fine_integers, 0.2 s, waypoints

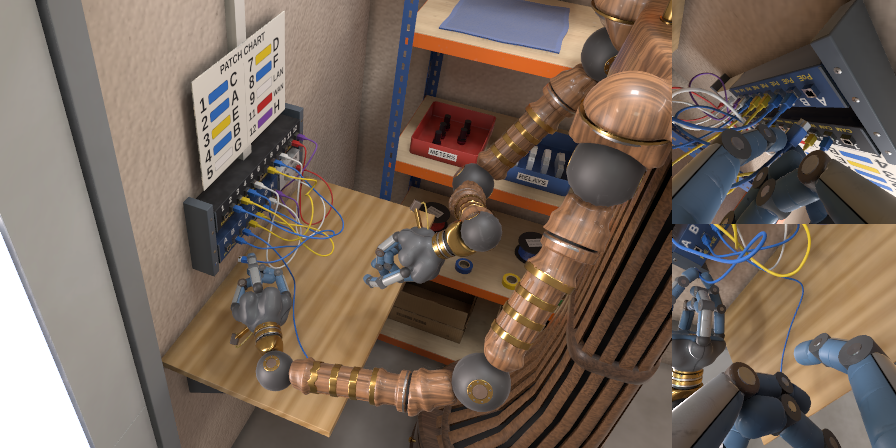R 467 243 238, 74 2 -68, -68 7 -73, 0, tips 0 18 151, 27 0 179, 0 -24 111, -27 0 179. L 744 308 214, 56 -81 14, 83 55 -12, 0, tips 0 -33 116, 11 1 180, -1 8 148, -12 0 181. Base. Camera 266 1226 1254, 22 -72 -66, -94 -34 5
46677,24316,23815,-16682,17668,-7129,0,0,1787,15116,2714,-24,17899,7,-2381,11059,-2702,22,17875,74404,30834,21361,6093,13577,-8865,0,0,-3271,11606,1073,60,17994,-76,830,14807,-1170,13,18083,0,0,0

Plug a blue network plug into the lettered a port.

46712,24332,23801,-16684,17667,-7126,0,0,2168,14726,2723,-24,17896,6,-2564,11294,-2772,22,17894,76027,29673,21289,5903,13584,-8587,0,0,-3388,11945,-174,40,17269,-22,1666,13984,19,17,17426,8,-1,1
